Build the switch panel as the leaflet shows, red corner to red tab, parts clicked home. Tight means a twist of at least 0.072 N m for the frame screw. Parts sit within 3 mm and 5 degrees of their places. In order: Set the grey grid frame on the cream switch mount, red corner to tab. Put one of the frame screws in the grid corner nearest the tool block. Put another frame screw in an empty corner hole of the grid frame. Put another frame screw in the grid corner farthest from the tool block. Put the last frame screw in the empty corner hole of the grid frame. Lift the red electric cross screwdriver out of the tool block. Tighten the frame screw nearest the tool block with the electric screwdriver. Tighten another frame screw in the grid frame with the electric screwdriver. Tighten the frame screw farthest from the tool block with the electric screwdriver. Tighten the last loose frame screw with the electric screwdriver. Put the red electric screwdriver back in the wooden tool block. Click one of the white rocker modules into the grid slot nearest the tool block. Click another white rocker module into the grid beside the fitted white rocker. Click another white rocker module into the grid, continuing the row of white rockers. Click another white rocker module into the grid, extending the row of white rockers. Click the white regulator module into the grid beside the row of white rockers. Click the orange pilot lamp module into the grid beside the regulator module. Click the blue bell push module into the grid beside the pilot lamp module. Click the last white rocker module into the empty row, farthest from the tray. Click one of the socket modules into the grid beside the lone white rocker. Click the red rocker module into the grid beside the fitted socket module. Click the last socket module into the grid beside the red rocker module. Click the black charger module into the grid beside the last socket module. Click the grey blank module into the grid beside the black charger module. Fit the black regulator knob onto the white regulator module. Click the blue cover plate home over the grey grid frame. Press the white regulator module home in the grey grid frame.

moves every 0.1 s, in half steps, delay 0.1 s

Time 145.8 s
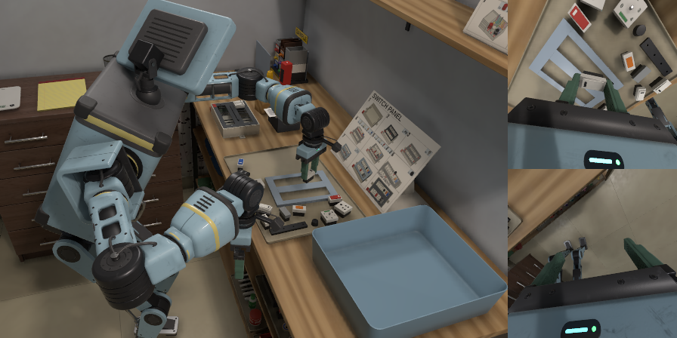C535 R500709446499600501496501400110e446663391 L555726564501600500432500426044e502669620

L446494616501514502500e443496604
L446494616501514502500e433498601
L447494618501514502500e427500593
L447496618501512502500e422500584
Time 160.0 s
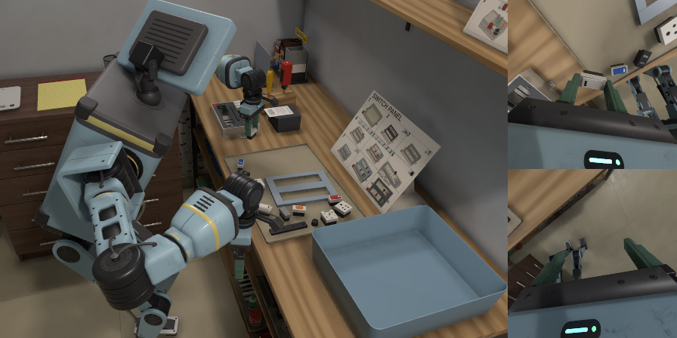C535 R500709446500600501496501400110e446664391 L505721625500600499448499415044e447672675

L480492627503538501500
L480492627502538499500
L479494626503538501500
L480494627503538501500e456500503
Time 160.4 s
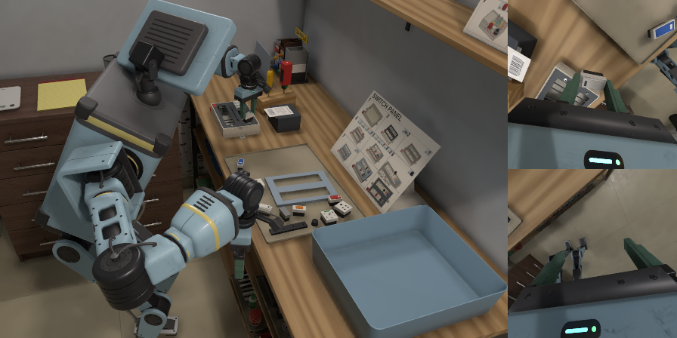C535 R500709446500600501496501400110e446664391 L501720653500600499426499433044e429670678

L480496627501538502500e467504501
L479498626500538500500e477504501
L480508617502534499500
L485522602503526501500
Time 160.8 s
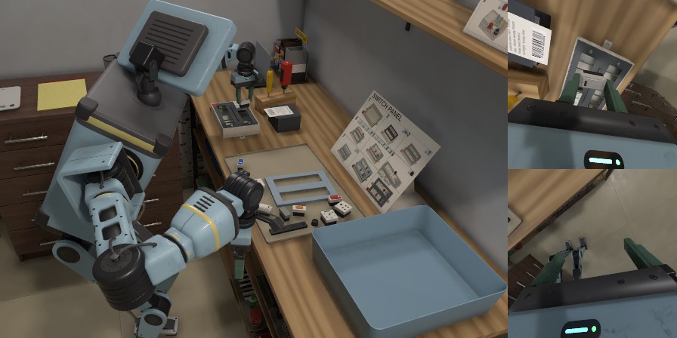C535 R500709446500600501496501400110e446664391 L497719681500600499410499457044e420671679

L489538570503516501500
L497548538503508501500
L500544514
L501532502
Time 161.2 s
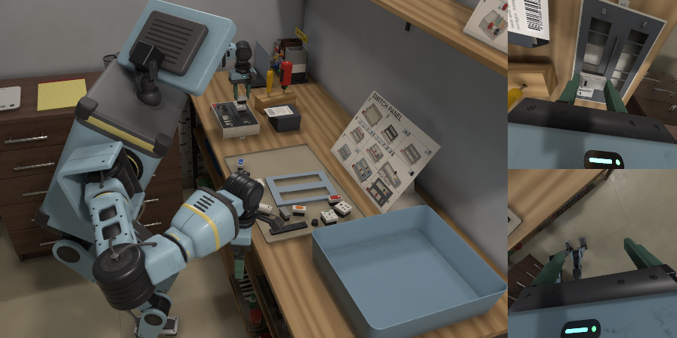C535 R500709446500600501496501400110e446664391 L494726697500600500405499469044e420671679

L500516500
hold
hold
L502500499
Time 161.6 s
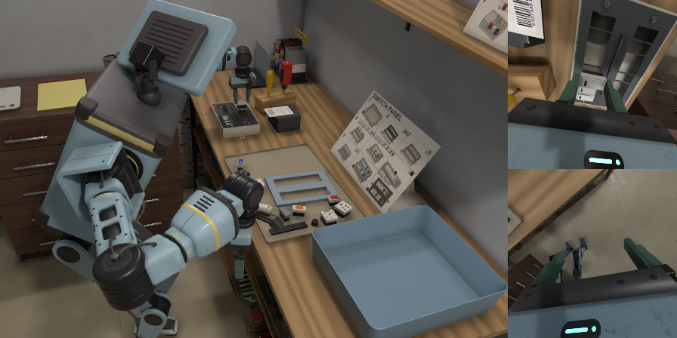C535 R500709446500600501496501400110e446664391 L494731697500600500405500469044e420671679

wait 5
L502506499
L502514499
L501520502499502498500
L501524502
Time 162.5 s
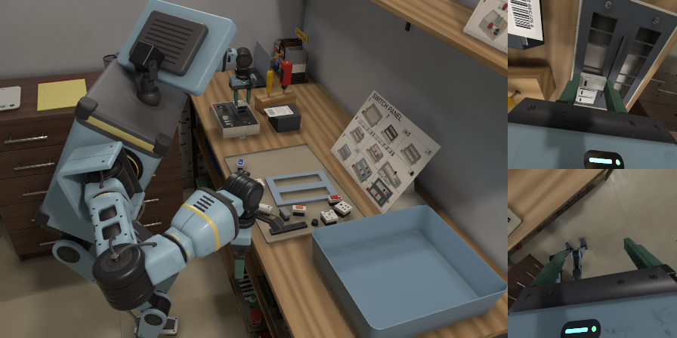C535 R500709446500600501496501400110e446664391 L495733697500600500405500469044e421671679

L500524500
L500522500
L500520500
L500520500
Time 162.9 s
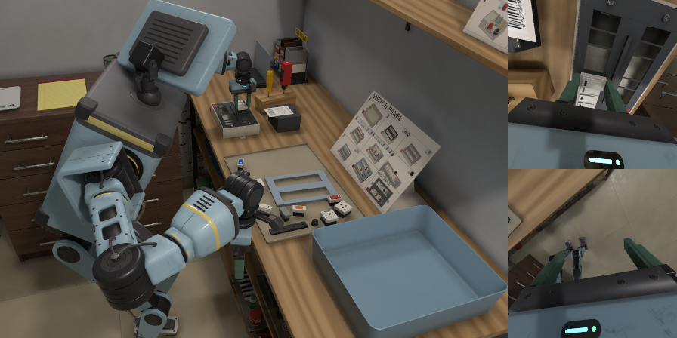C535 R500709446500600501496501400110e446664391 L495738698501600500405501470044e421671679

L500514500
L499510498
L499506498
hold
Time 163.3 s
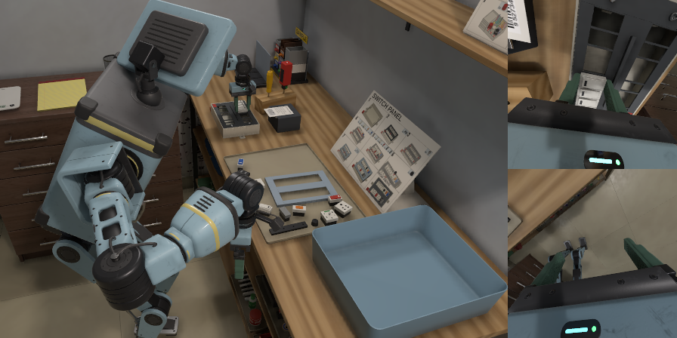C535 R500709446500600501496501400110e446664391 L495740698501600500405501470044e421671679

hold
L499516498
L499526498
L499526498
L499524498
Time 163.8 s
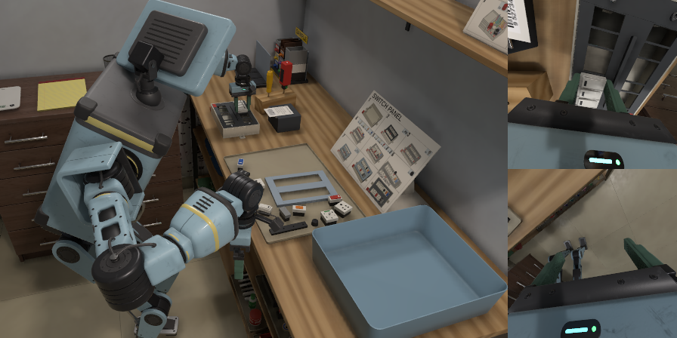C535 R499709446500600501496501400110e446664391 L495740698501600500405501469044e422671679

L499510498
L499498498
L499496498
L499494498
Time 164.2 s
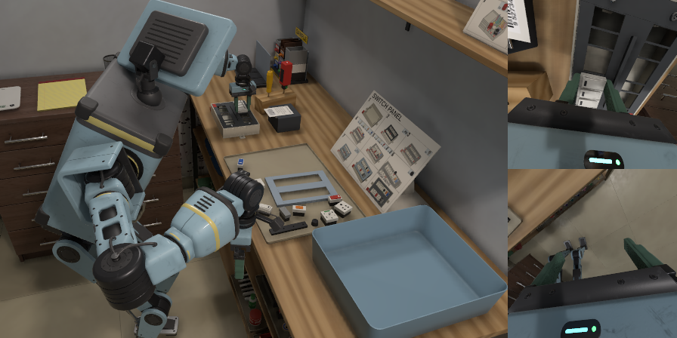C535 R500709446499600501496501400110e446664391 L495740698501600499405500470044e422671679

L499496498
L499498498
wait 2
L499498498501500502510
L499498498501500502507
hold
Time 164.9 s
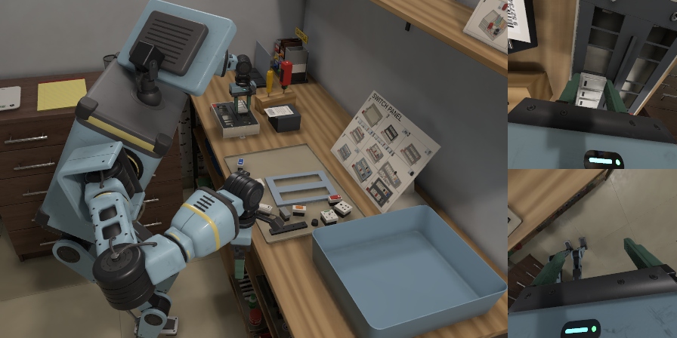C535 R500709446500600501496501400110e446664391 L495740698500600500405500469049e422671679

hold
hold
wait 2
L500488500
L502470499500502500500
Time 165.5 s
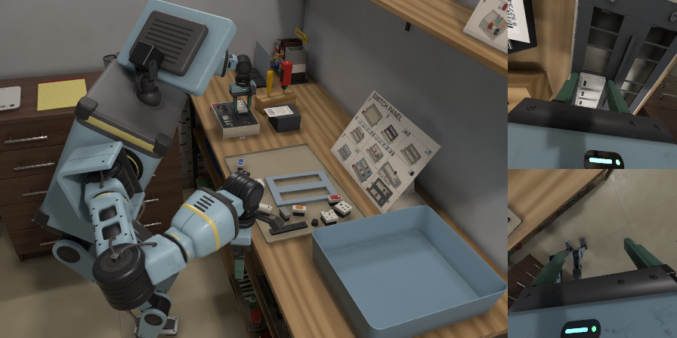C535 R500709446500600501496501400110e446664391 L495740698500600500405500469051e422671679

L504446495500512500500
L509426489500524500503
L526422470498538501500
L545432448498546501500
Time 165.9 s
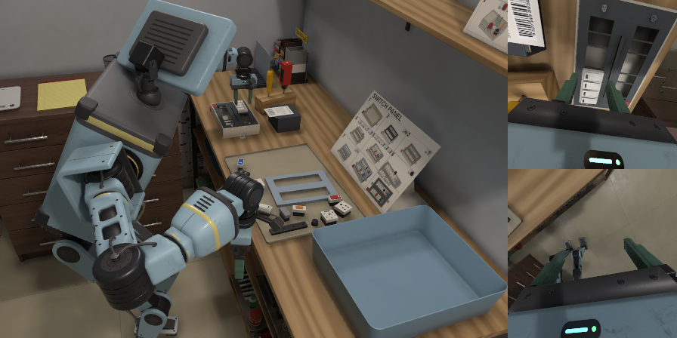C535 R500709446500600501496501400110e446664391 L496729696500600500402500479052e421670679

L554458437500548500500
L555480439500542500500
L541492453500528500500
L524498472500514500500
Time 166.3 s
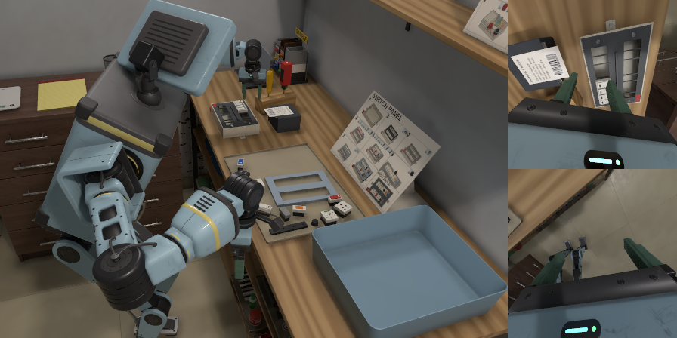C535 R500709446499600501496501400110e446664391 L506719684500600500401500513054e430671678

L511500488
L504502495
hold
hold
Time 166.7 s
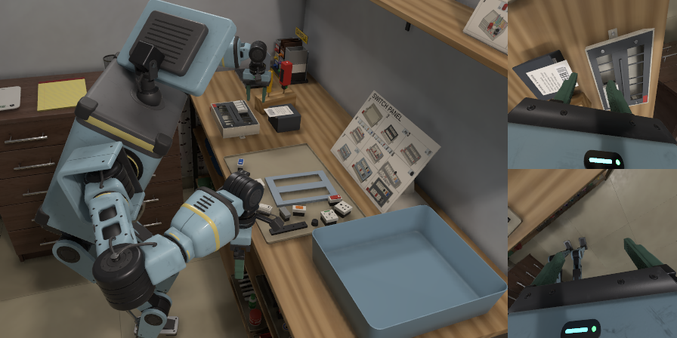C535 R500709446500600501496501400110e446664391 L510718680500600500402500520054e433671678

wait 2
B500499498
B501495493
B503490486
B505485478
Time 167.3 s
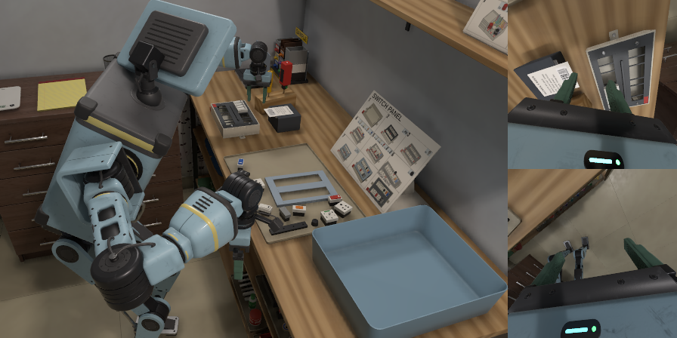C535 R499708445500600500496500400110e445664390 L511719678500600499402500520054e434671677

B506480471
B507475465
B507471460
B508468456
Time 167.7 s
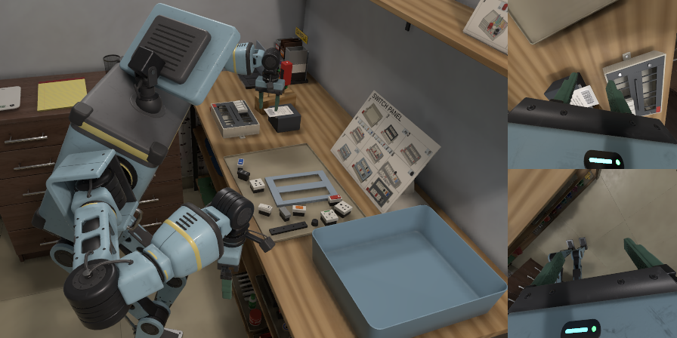C535 R493709428500600501487500401110e435664378 L525719660500600499404500528054e449671665

B508466452
B509465450
B509464449
B509464449
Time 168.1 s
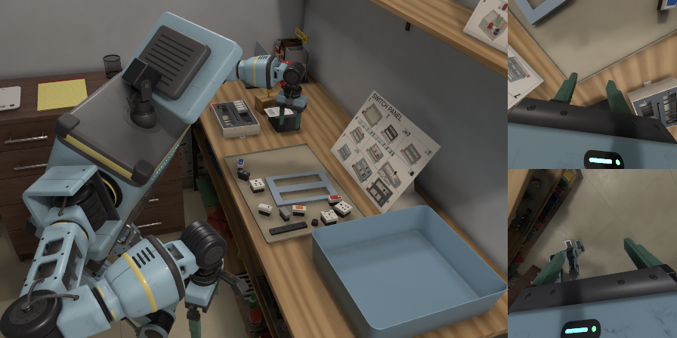C535 R480709401500600501473501404110e415664361 L545719626500600500409500542054e470671642

B509465450
B508466452
B508469456
B507472461
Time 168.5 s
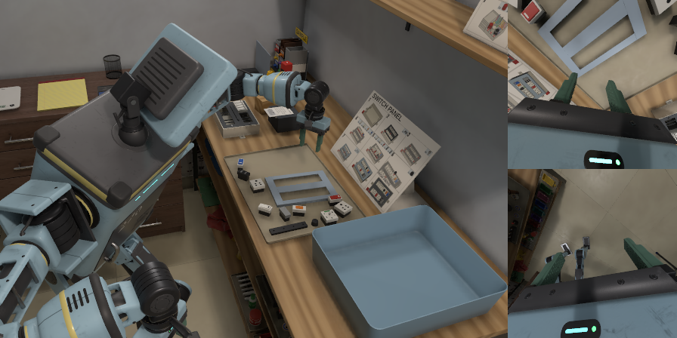C535 R461709375500600501458501409110e391664345 L560718587500600500417500555054e489671615

B506476466
B505481472
B504486479
B503491487
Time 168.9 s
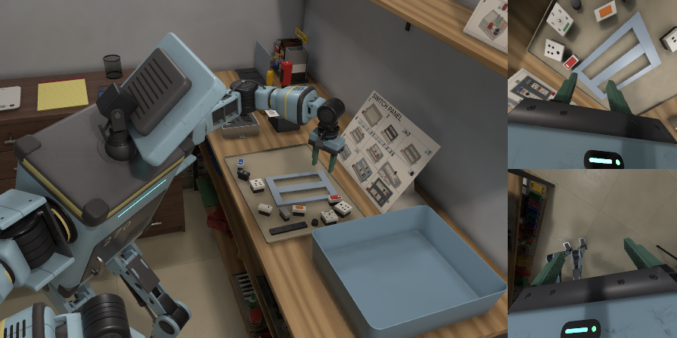C535 R446709358500600501449501414110e373664336 L567718559500600500423500564054e499671594

B502496494
hold
hold
hold
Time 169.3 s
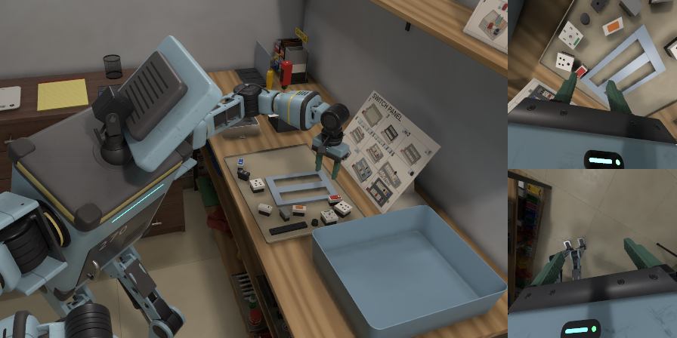C535 R443709355500600501447501415110e369664335 L568718552500600500425500566054e502671589

hold
hold
hold
hold
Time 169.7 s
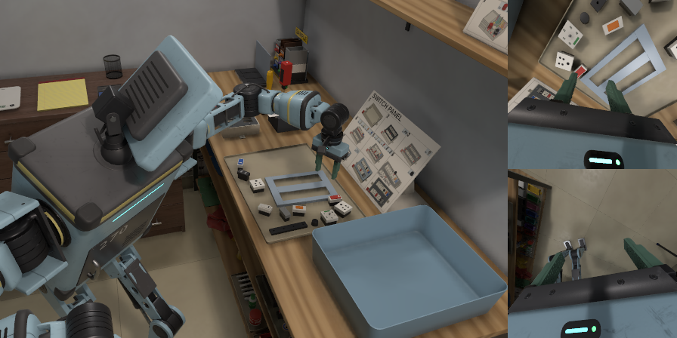C535 R443709355500600501447501415110e369664335 L568718552500600500425500566054e501671589

L502502487500504500500
L505504471500510500500
L509510449500522500500
L514520429500534500500
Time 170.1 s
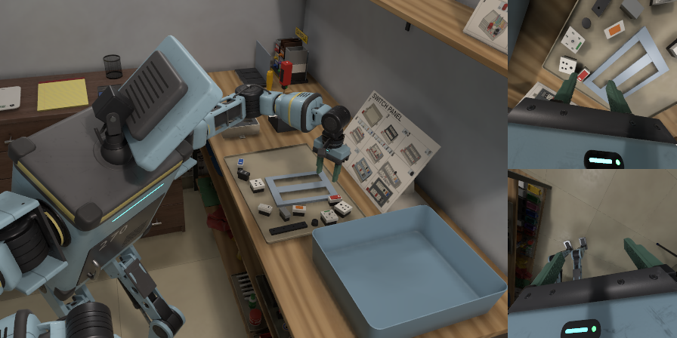C535 R443709355500600501447501415110e369664335 L569719548500600500429500570054e503671588

L516542421500546500500
L513564426500550500500
L508578451500542500500
L505578476500532500500
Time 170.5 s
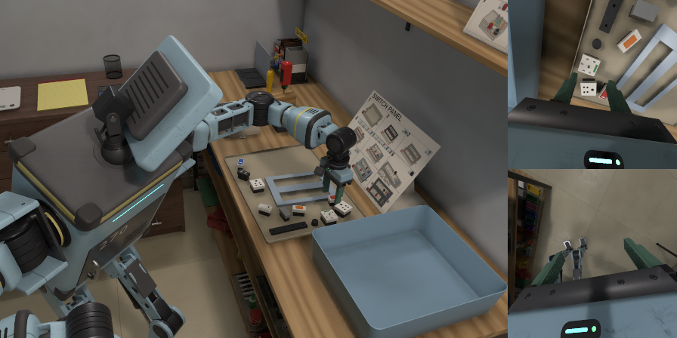C535 R443709355500600501447501415110e369664335 L572730532500600500456500590054e511674581

L501560494500516500500
L498536499
L500516500
hold
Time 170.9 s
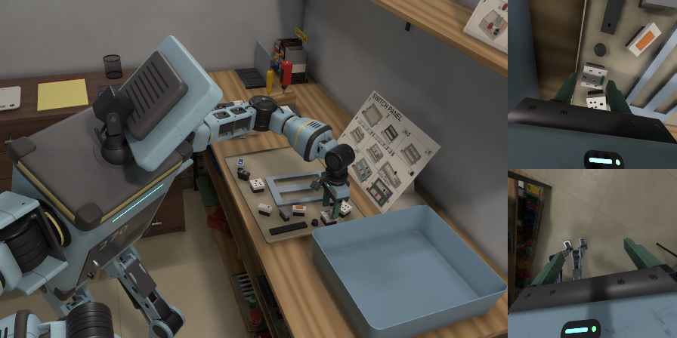C535 R443709355500600501447501415110e369664335 L572741530500600500466500594054e513677578

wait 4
L500500500500502500500
hold
hold
L500504504
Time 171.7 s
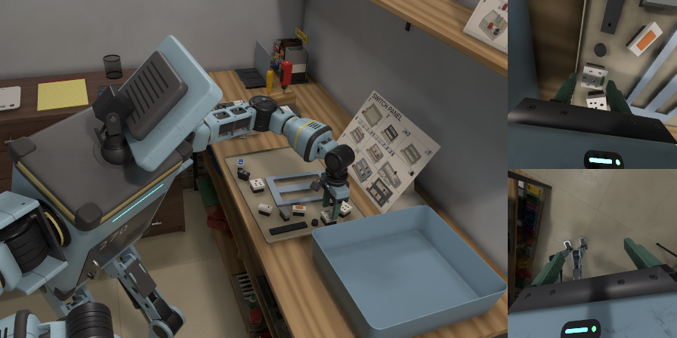C535 R443709355500600501447501415110e369664335 L572742530500600500466500594054e513677578

L501508507
L500518504
L500526500
L500522500
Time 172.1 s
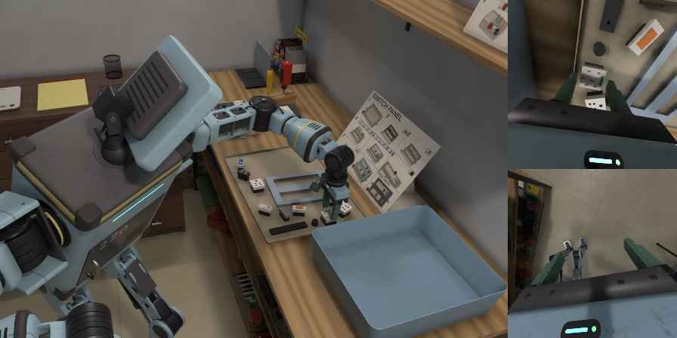C535 R443709355500600501447501415110e369664335 L572744531500600500466500594054e513678578

L500514500
hold
hold
L502500501501500498460
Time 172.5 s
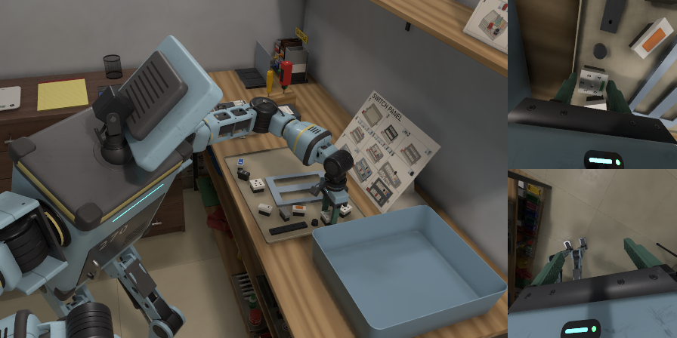C535 R443709355500600501447501415110e369664335 L572747531500600500466500594054e513679578

L502500501501500498460
L500500500500500500460
L500500500500500500490
L500500500500500500490
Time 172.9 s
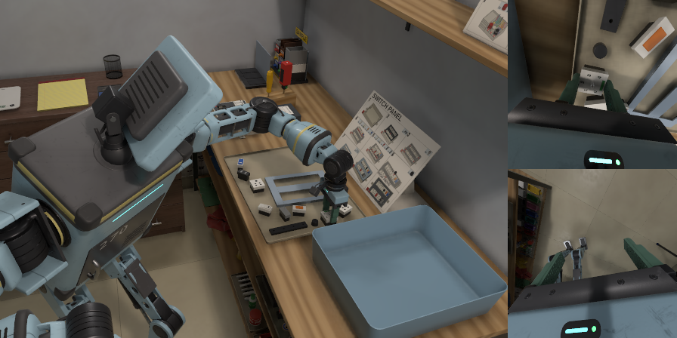C535 R443709355500600501447501415110e369664335 L572747531500600500466500594044e513679578

L500500500500500500490
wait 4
L500488500
L500474500
L500452500500498500500
L499432502500496500500
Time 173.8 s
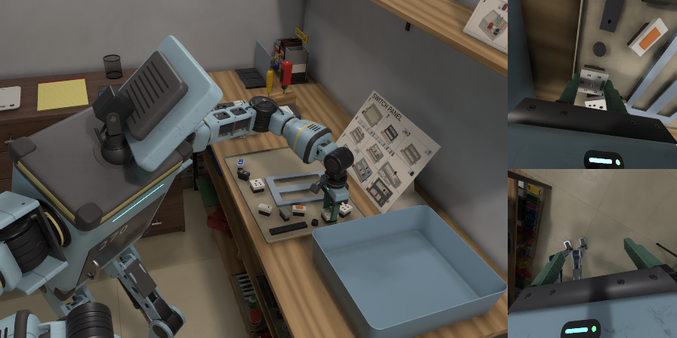C535 R443709355500600501447501415110e369664335 L572743531500600500466500594044e513678578

L501424507500490500500
L505430513500486500500
L506452516499488502500
L506476516499492502500
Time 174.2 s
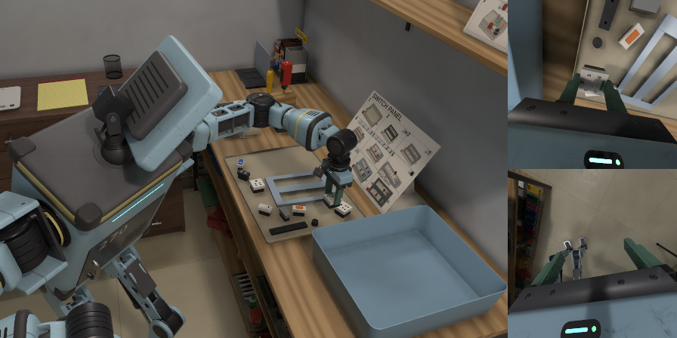C535 R443709355500600501447501415110e369664335 L573728533501600500459500591044e512675580

L506490510
L503496504
L500500500
hold
hold
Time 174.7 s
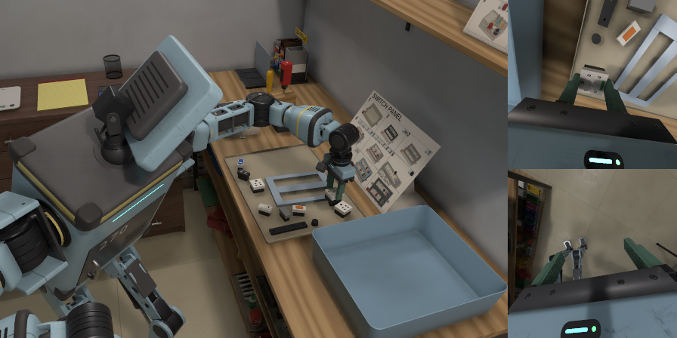C535 R443709355500600501447501415110e369664335 L574726535500600500457500590044e512674580

hold
hold
L500502500
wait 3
B500501503
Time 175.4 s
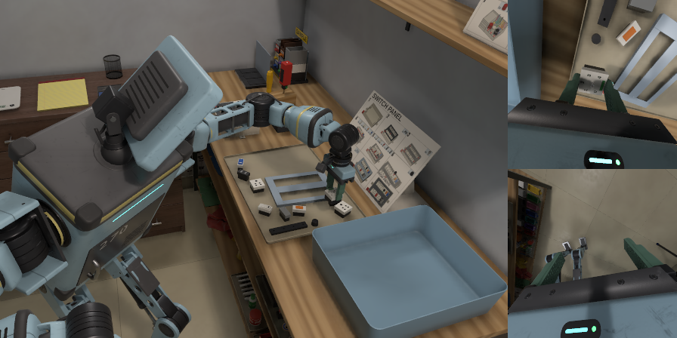C535 R443709355500600501447501415110e369664335 L574726535500600500457500590044e512674580

B500504511
B500507523
B501511535
B501515546
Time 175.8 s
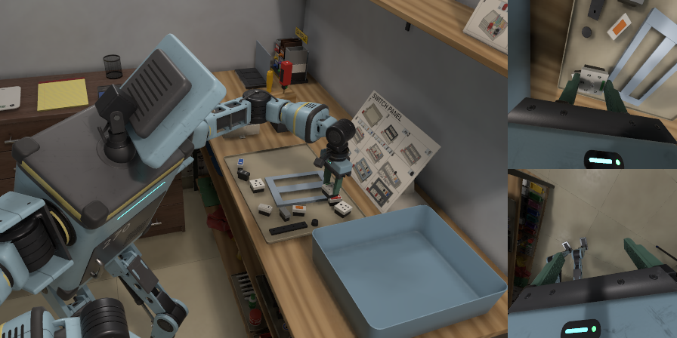C535 R450709359500600501451501413110e375664335 L572726545500600500453500588044e509674585

B501518556
B500520564
B500522569
B500523572
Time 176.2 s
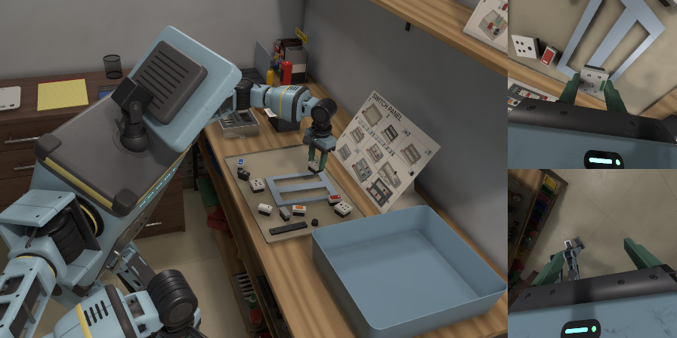C535 R475709376500600501467501405110e403664339 L562726581500600500438500578044e494674607

B501524575
B501524576
B500523573
B500522569
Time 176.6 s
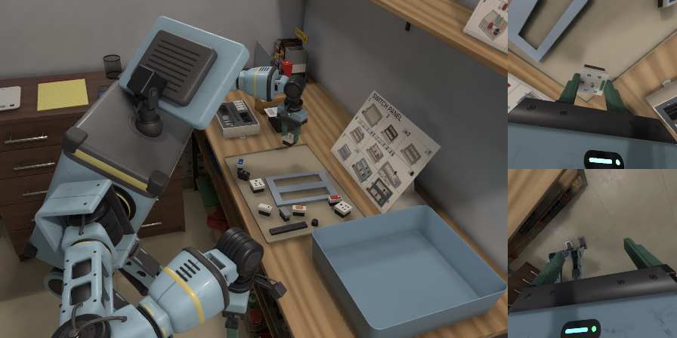C535 R502709405499600501490501401110e441664351 L540726624500600500421500562044e467674634

B500520563
B501518555
B501514545
B501511535
